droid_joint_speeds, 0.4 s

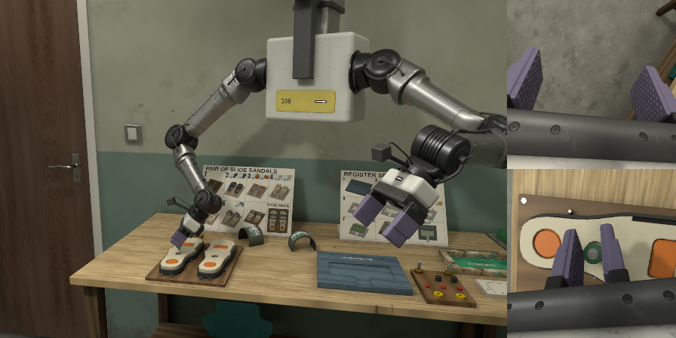R joints 19 50 -79 104 -3 -82 -52, 328 -348 89, 39 -49 -78, -78 -63 0, 21. L joints 30 57 -32 94 80 -58 151, 565 375 355, 45 -45 -77, -71 -71 0, 94. Torso joints 596. Base. Camera 1224 532 576, -83 -53 -19, -54 84 1

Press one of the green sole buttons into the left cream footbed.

[-0.03, -0.09, -0.01, -0.20, -0.05, 0.11, 0.04, 0.87, 0.00, 0.00, 0.00, 0.00, 0.00, 0.00, 0.00, 0.00, 0.000, 0.000, 0.000, 0.000]
